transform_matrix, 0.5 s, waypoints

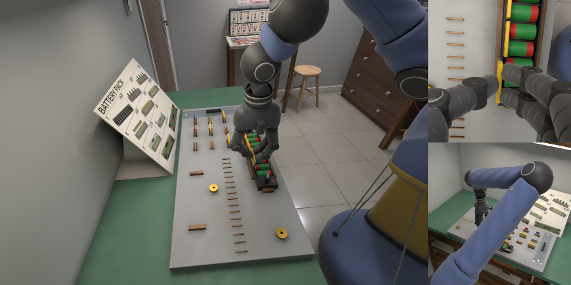R 620 -392 934, -9 -7 -99, -87 49 5, 0, tips 0 -11 175, 15 10 177, -15 10 177. Base. Camera 930 -92 1332, -40 -66 -64, -83 55 -5
matrix: -0.484 -0.870 -0.094 0.620 -0.869 0.490 -0.071 -0.392 0.108 0.048 -0.993 0.934; gripper: 0.000; thumb: 0.000 -0.011 0.175; index: 0.015 0.010 0.177; middle: -0.015 0.010 0.177
base: 0.000 0.000 0.000

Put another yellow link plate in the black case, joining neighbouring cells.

matrix: -0.485 -0.869 -0.101 0.616 -0.869 0.491 -0.059 -0.380 0.101 0.059 -0.993 0.916; thumb: 0.000 0.016 0.160; index: 0.015 -0.011 0.167; middle: -0.015 -0.010 0.167
